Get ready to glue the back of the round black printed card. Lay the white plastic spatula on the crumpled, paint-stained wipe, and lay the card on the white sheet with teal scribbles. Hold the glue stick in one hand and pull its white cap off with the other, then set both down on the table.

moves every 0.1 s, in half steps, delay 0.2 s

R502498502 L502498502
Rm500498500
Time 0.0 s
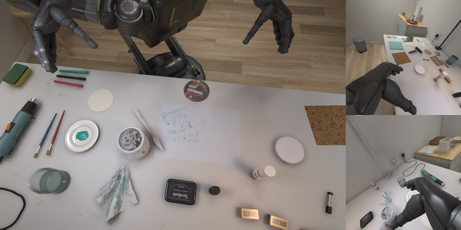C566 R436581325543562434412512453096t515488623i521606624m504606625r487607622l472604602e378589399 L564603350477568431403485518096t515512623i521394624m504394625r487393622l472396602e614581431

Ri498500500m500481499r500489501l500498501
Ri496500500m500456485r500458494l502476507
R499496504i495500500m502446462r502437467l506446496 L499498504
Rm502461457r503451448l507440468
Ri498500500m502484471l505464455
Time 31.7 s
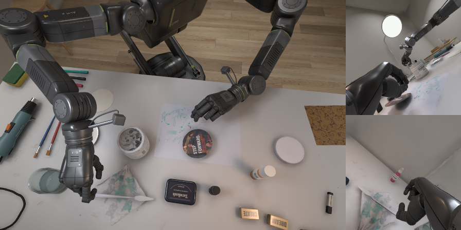C566 R444629255501594466500466406013t517527607i517567608m506544574r490540566l479539559e391587355 L515643311432559457550581531000t515458623i524446625m506447624r490458557l478459552e599614401

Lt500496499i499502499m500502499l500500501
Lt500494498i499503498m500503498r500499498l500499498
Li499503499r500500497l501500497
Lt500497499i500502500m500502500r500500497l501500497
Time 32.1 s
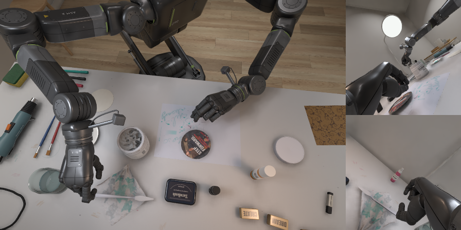C566 R444629255501594466500466406013t517527607i517567608m506544574r490540566l479539559e391588355 L515643311432559457550581531000t515458624i524448625m506449625r490460565l479461559e599614401

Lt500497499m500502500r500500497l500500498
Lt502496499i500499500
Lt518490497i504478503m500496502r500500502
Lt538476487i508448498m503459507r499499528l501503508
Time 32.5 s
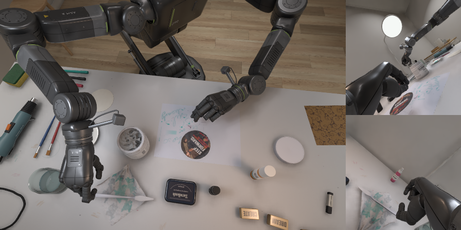C566 R444629255501594466500466406013t517527607i517567608m506544574r490540566l479539559e391588355 L515643311432559457550581531000t515458624i524448626m507449626r490460561l479461556e599614401

Lt543465473i505426481m500421495r495465556l496489537
Lt527458462i503435469m497413475r490411542l487449546
Lt504462463i498463475m495446474r494403507l480422522
Lt494476476i496486487m497480485r498439483l485431491
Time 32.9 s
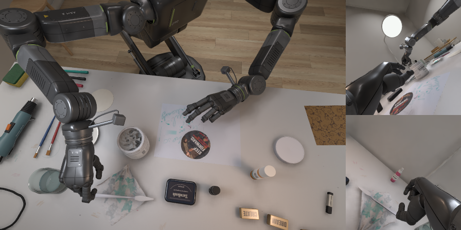C566 R444629255501594466500466406013t517527607i517567608m506544574r490540566l479539559e391588355 L515643311432559457550581531034t565421598i531372611m507372623r485422620l475448596e599614401

Li496495495m499492492l494469485
Lt494495497m500494494r500491491l500492493
L502500502500500498500l500495495
L504504501506498493500t497499501
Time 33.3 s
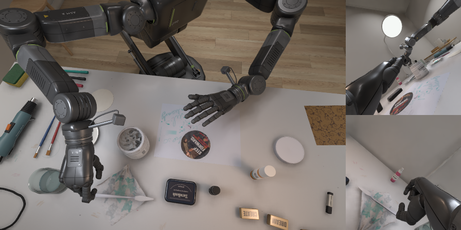C566 R444629255501594466500466406013t517527607i517567608m506544574r490540566l479539559e391588355 L515643311432559457550581531030t558397574i527356597m504348604r483359602l460382590e599614401

L506508499511494486500
L511514498517490479500
L513520497520488474500l500500499
L515524497523488470500
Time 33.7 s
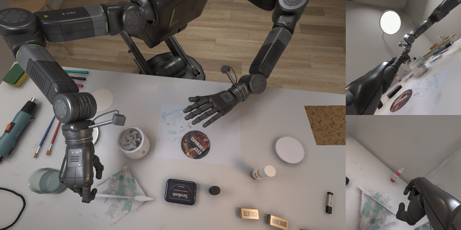C566 R444629255501594466500466406013t517527607i517567608m506544574r490540566l479539559e391588355 L516646310438567459555575538030t556396575i527356597m504346602r483355597l460377585e598609401

L515524495525488468500t501500500l500500499
L515524495525486468500l501500500
L515524495525486468500t499500500l500500501
L515526495523486468500
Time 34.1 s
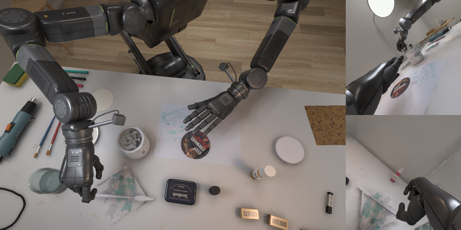C566 R444629255501594465500465406013t517527607i517567608m506544574r490540566l479539559e391587355 L520651309456583467564555554030t556396575i527356597m504346602r483355597l460377585e592594399

L518524494523488470500e424436484
L515526495522488472500t501500500e424454482
L513524495517490477500l500500499e434470484
L507522497512494484500e458490487
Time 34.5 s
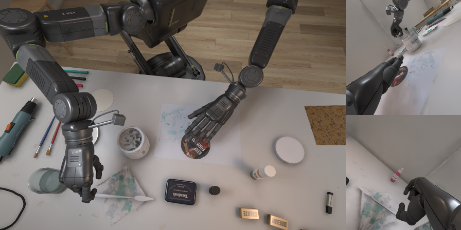C566 R444630255501594466500466406013t517527607i517567608m506544574r490540566l479539559e391588355 L524657308476594478567533566030t555396575i527356597m504346602r483355597l460377585e579581395

L504522501506496491500l500500499e480506490
L501524504
L501522504
L501514504
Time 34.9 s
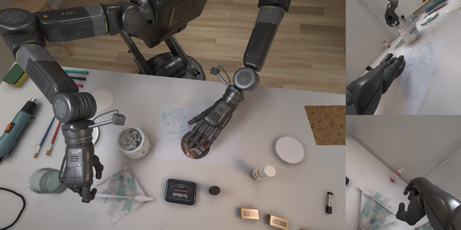C566 R444630255501594466500466406013t517527607i517567608m506544574r490540566l479539559e391588355 L525662308483597483567524570030t556396575i527356597m504346602r483355597l460377585e574581393

L502508509
L506502518e520508504
L511498527e530504511
L515496534e538504514
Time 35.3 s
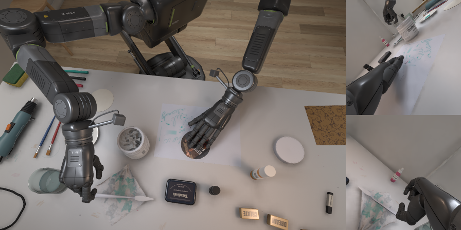C566 R444629255501594466500466406013t517527607i517567608m506544574r490540566l479539559e391587355 L525665308484597483567524570030t556396575i527356597m504346602r483355597l460377585e575582393

L515496534
L513496527
L508498520
L504498511
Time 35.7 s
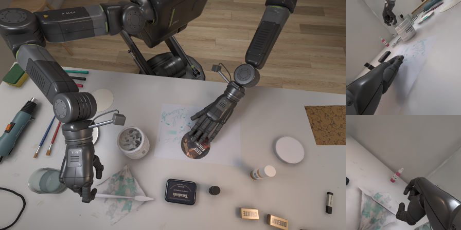C566 R444629255501594465500465406013t517527607i517567608m506544574r490540566l479539559e391587355 L528665314483597483567524570030t556396575i527356597m504346602r483355597l460377585e582582396

hold
hold
L500498490
L499496473
L500498463
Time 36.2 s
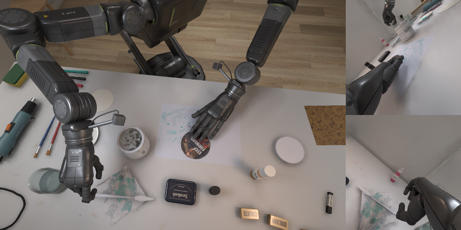C566 R444629255501594466500466406013t517527607i517567608m506544574r490540566l479539559e391587355 L528665316483597483567524570030t556396575i527356597m504346602r483355597l460377585e583581398

L500498463
L501504478
L500506492
L502508500
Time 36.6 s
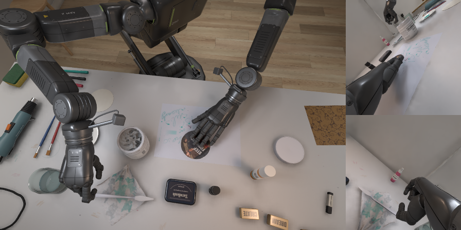C566 R444630255501594466500466406013t517527607i517567608m506544574r490540566l479539559e391588355 L528665309483597483567524570030t556396575i527356597m504346602r483355597l460377585e579583395

L502506502m500501501
L504504509m500501501
L506500518m500501501
L511500527i500499499m500502502
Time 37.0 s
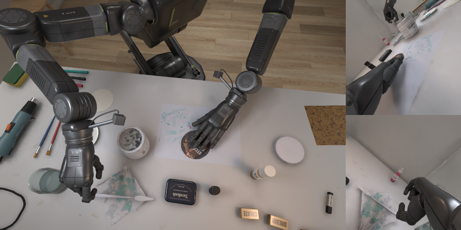C566 R444629255501594465500465406013t517527607i517567608m506544574r490540566l479539559e391587355 L528666308483597483567524570030t556396575i527356597m504345601r482355597l460377585e579586394

L514498532
L512498531i500501500m500502502
L511498525i500500499m500503503
L507500516i500501500
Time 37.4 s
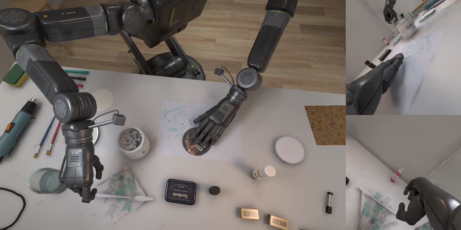C566 R444629255501594466500466406013t517527607i517567608m506544574r490540566l479539559e391587355 L530667313483597482567524570031t556396575i527355596m504345600r482355597l460377585e584584397

Lm500503503
hold
Li500500501
Lm500503504
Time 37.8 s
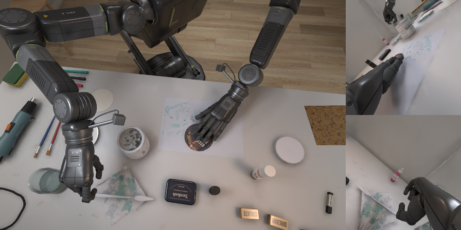C566 R444629255501594466500466406013t517527607i517567608m506544574r490540566l479539559e391588355 L531667315483597482567524570030t556396575i527357596m504346600r482355597l460377585e585584398

Rt500500501i500501502m500500501
Rt501494508i499509510m499501511 Lm500504504
Rt501480517i501523517m498511532 Lm500504505
Rt500468515i504531513m499539546
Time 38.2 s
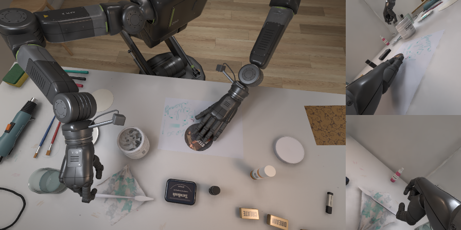C566 R444629255501594466500466406014t517527608i517568610m506543575r490540566l479539559e391588355 L532667315483597482567525570030t556396575i527356597m504346601r482355597l460377585e586584398

Rt498469506i506526504m501559535
Rt497482500i505513499m502548515 Lm500505505
Rt498492499i503505499m502526502
hold
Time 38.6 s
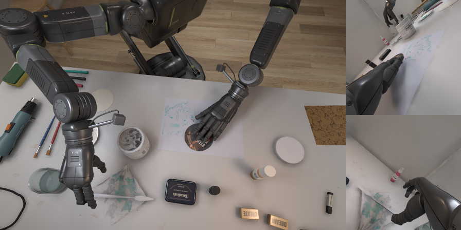C566 R444629255501594466500466406090t517493624i522603625m505591625r490540566l479539559e391588355 L532667315483597482567525570030t556396575i527356597m504346601r482355597l460377585e586584398

hold
Lm501505505
R505492507 L500500502m501505506
R511486515502504500500 L498500500
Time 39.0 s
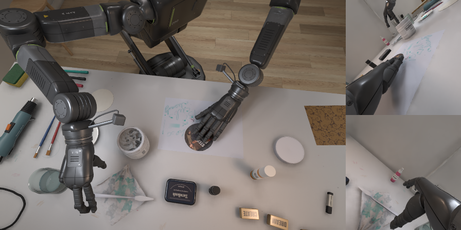C566 R444629255501594466500466406096t516488623i524606624m507606626r490540566l479539559e391588355 L531666315483597482567525570030t556396575i527356597m504346601r482355597l460377585e586584398

R527476528506506499500 L497500495
R544466542510510500500 L494500491
R560458556513512499500 L493502486
R568456565515512499500 L490502481m499504505
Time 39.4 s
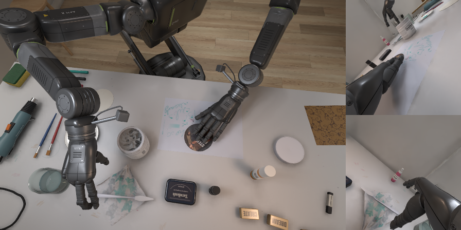C566 R448626260500595469496469405096t516488623i524606624m507606626r490540566l479539559e392586354 L531666314483597482567525570029t556396575i527356597m505347602r482355597l460377585e585584397

R573460573517510497500 L490502481
R576470577516506499500 L492500482m499504505
R577480582516500499500 L493500486m499504504
R576490584519496498500 L494502491
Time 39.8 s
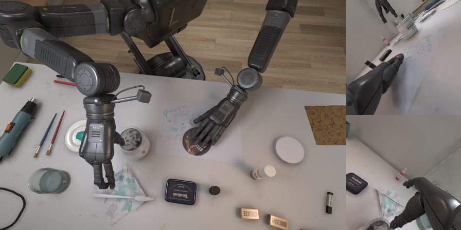C566 R459620271499597477490477403096t516488623i524606624m507606626r490540566l479539559e396580352 L529666310483597482567525570030t556396575i527356597m505346602r482355597l460377585e582585396

R573498581519490498500
R571508580519486498500 L498502500m499504504
R569518580516482499500
R567526580516480499500 Lm499505505
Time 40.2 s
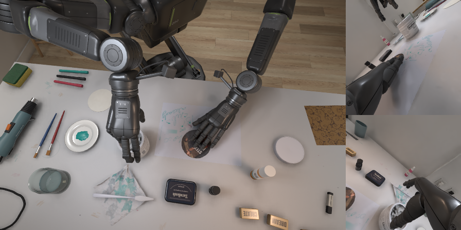C566 R475619289500599490494490401096t516488623i524606624m507606626r490540566l479539559e404567353 L529666308483597482567525570030t556396575i527356597m505346602r482355597l460377585e580586394

R561536570514480501500
R548548555512482501500
R534560534508486500500
R519572514
